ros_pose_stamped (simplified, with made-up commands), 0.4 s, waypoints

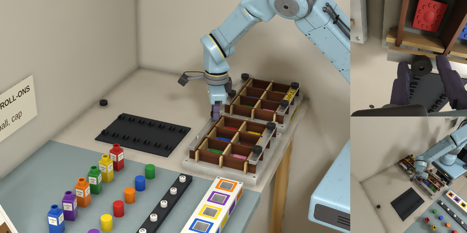R 530 53 79, 0 0 -100, -55 84 0, 34. Camera -123 1366 855, 45 -75 -48, -86 -52 1
pose: {position: {x: 0.5304, y: 0.0525, z: 0.0787}, orientation: {x: 0.287, y: -0.958, z: 0.002, w: 0.001}}
gripper: {position: 0.0339}

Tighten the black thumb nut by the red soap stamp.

pose: {position: {x: 0.5368, y: 0.0655, z: 0.0794}, orientation: {x: 0.695, y: -0.719, z: 0.002, w: 0.000}}
